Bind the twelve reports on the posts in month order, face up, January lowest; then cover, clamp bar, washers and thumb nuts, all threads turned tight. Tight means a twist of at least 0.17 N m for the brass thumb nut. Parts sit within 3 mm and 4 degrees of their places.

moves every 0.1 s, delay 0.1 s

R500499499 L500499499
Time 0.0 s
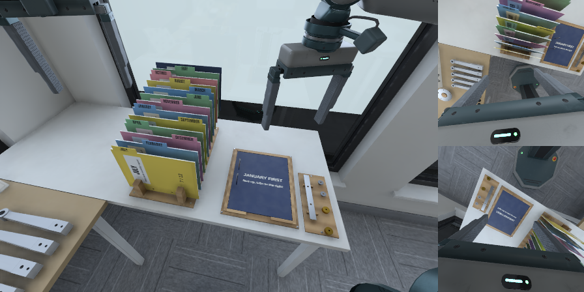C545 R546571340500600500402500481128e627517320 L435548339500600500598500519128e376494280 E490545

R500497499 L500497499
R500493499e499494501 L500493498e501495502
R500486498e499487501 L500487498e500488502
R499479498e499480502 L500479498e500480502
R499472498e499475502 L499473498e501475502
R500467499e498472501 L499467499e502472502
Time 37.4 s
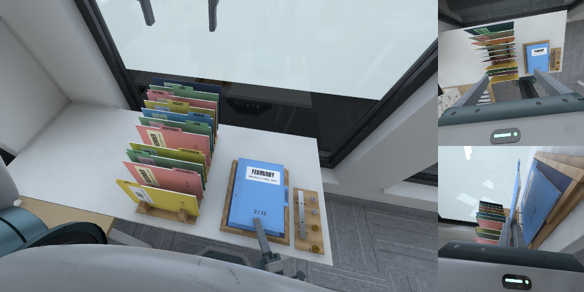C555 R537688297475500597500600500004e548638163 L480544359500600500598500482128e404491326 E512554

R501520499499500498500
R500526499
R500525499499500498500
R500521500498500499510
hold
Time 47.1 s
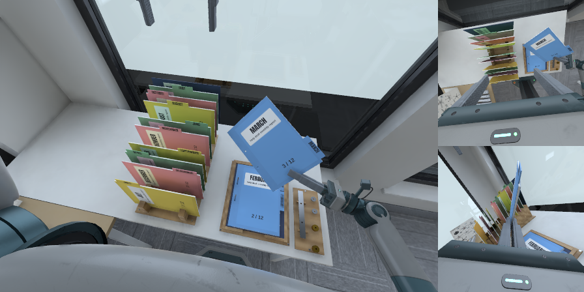C555 R565652328419501558545565561004e624637206 L480544359500600500598500482128e403491325 E512554

R485516474491514516500
R483516475491514516500
R482516475490514516500
R480517475490513516500
R478517476491513516500
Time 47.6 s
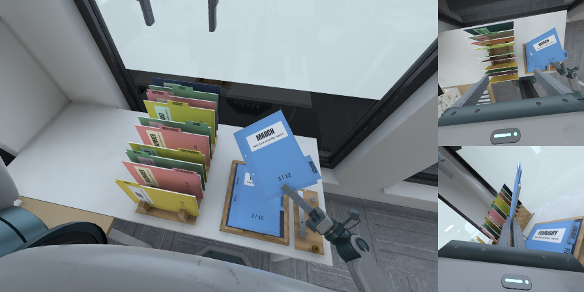C555 R558660317436494577538585538004e604641183 L480544359500600500598500482128e403491326 E512554

R476517477491513516500
R475518477491514516500
R474518476491514516500
R474518476492514516500
R474519476492513516500
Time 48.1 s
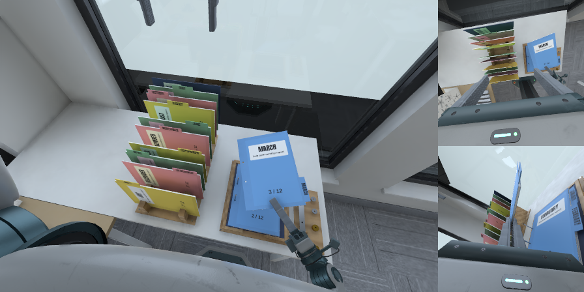C555 R549668308453494588523595519004e584641170 L480544359500600500598500482128e403491326 E512554

R474522476491513516500
R475526477491513515500
R477529479492512514500
R483526484495508510500
R490520490497504506500
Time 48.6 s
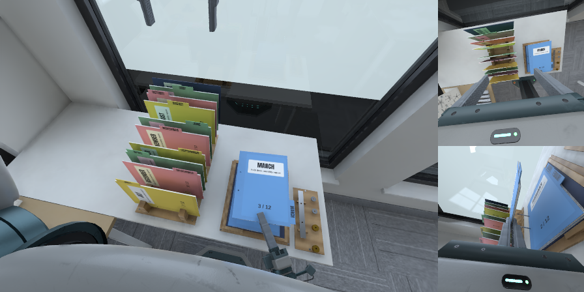C555 R538680298474499597502600502004e552636160 L480544359500600500598500482128e404491326 E512554

R497512496
R500506498
R501502499501500500500
R500499499501501500500
hold
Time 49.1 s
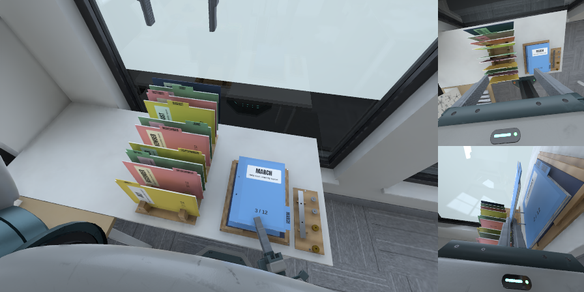C555 R537684297475500597500600500004e550636161 L480545359500600500598500482128e404491326 E512554

hold
hold
hold
hold
R501502500502499500500
R501504500
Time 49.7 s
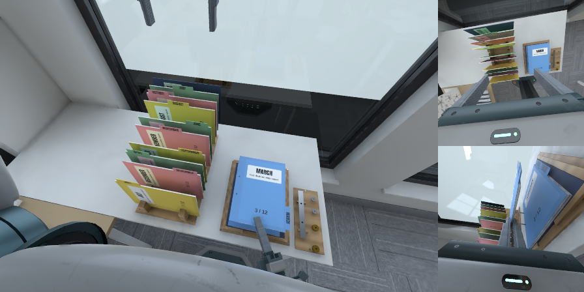C555 R537684297476501597500600499004e549636161 L480545359500600500598500482128e404491326 E512554

R501506500
R500507500
R500508499
R500507499
hold
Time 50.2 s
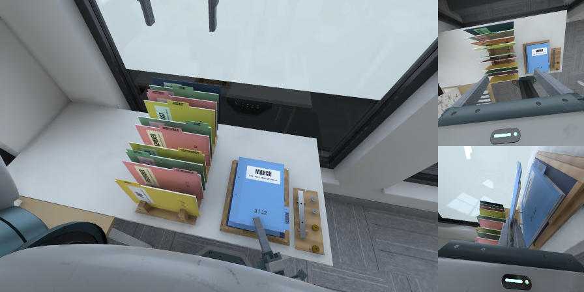C555 R537687297475500597500600500004e549638163 L480545359500600500598500482128e404491326 E512554

hold
R501499500
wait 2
R500504499501500499500
R500510499
R500519499499500498500
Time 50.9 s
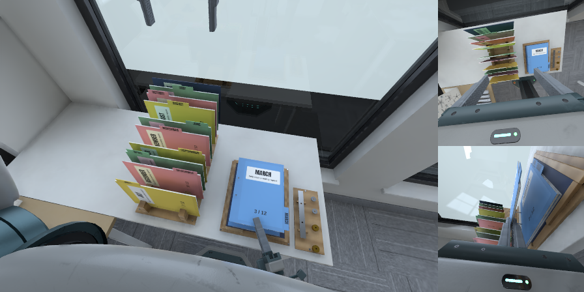C555 R537688297475499597500600501004e548639164 L480544359500600500598500482128e404491326 E512554

R500527499496500497500
R500530499494500495500
R500527499492500495507
hold
R501502498
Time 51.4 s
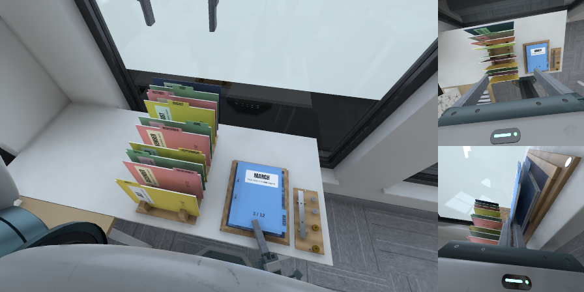C555 R537697297474501597502600499012e548641168 L480545359500600500598500482128e404491326 E512554

R503499493
R506499487
R510499479
R513499473
R516498469
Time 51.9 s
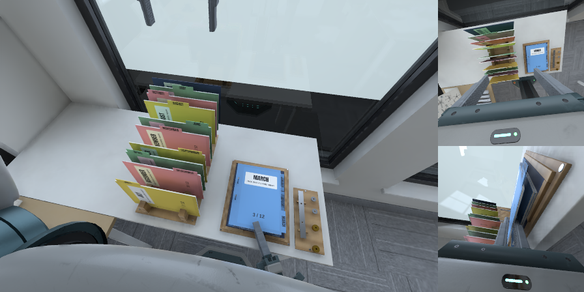C555 R539698294475504597503600497014e549639165 L480545359500600500598500482128e404491326 E512554

R516498469
R516497469
R514496470501500500500e497488486
R506489480503498497500e497490489
R496479491504495494500e500492490
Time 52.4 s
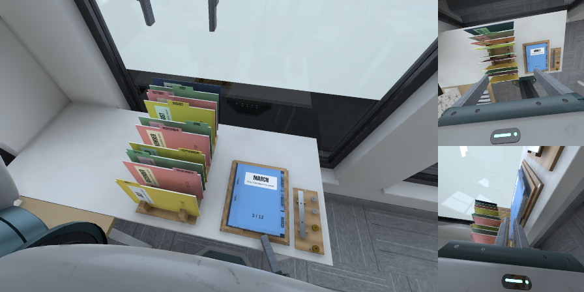C555 R545697282474504597503600497014e551634158 L480544359500600500598500482128e404491326 E512554

R487465499507491490500e510492488
R481455502509488488500e517491487
R479453505511486486500e523494490
R478457508511485485500e527499496
R479465511511485485500
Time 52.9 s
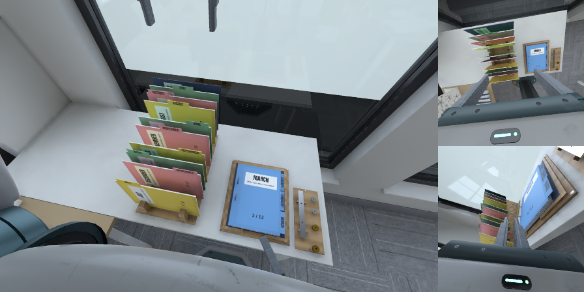C555 R539681281460498592519598510014e558630152 L480545359500600500598500482128e404491326 E512554

R479471514511485485500
R479477516511485485500
R480482518511485485503
R481486518511485485500
R481489519511485485500
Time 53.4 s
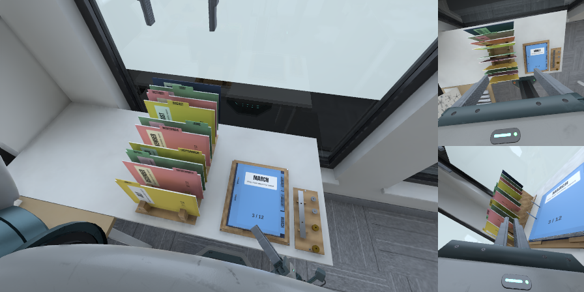C555 R531671287442496582534589529016e568634156 L480544359500600500598500482128e404491326 E512554

R482491520511485484500
R482493521511485484500
R482494521511485484500
R482495521510485485503
R482495521510485485500
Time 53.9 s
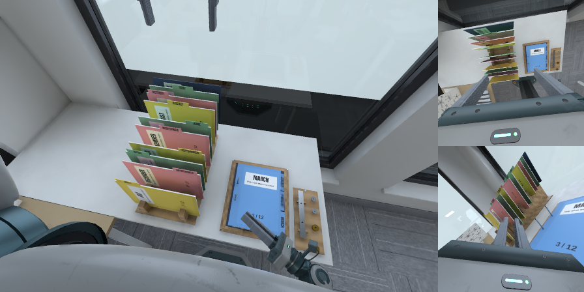C555 R522667296424499565545571554017e586643174 L480544359500600500598500482128e404491326 E512554

R483495521510485484500
R483495521511485484500
R483495521511486484500
R483495521511486485500e519510552
R484496521510486485500e516509553
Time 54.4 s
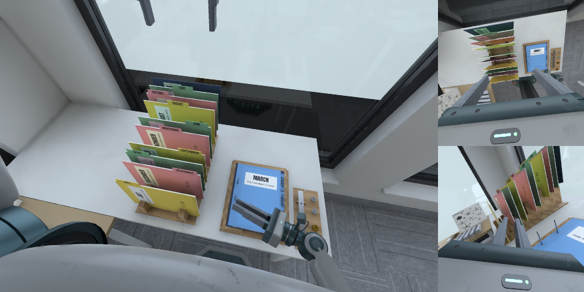C555 R515665305413508549545553572020e596647191 L480544359500600500598500482128e403491326 E512554

R484496521510485484500
R484497521510485484503
R484496522511485484500
R483497522511485484500
R482497522511485484500
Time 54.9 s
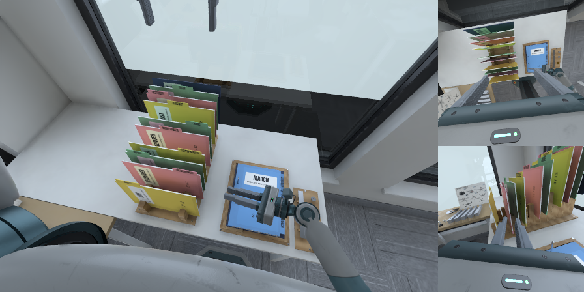C555 R507664314408522532537530588023e602650214 L480544359500600500598500482128e403491325 E512554

R480498522510486484500
R475500523510486485500
R471501522509487487500
R472502516506491491500
R478503509503495495500
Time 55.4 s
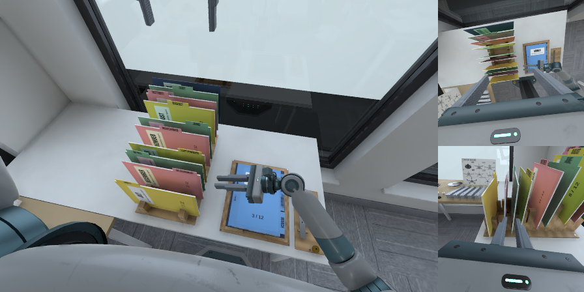C555 R497664324409539517522508597023e600650239 L480544359500600500598500482128e403491325 E512554

R486502503
R493501501
hold
hold
hold
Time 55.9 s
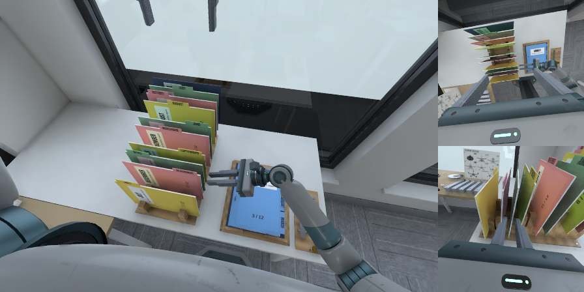C555 R491665327410542514518505598023e596651246 L480544359500600500598500482128e403491325 E512554

R494502501
R487505502
R477509504
R472512506501501500500
R472512507
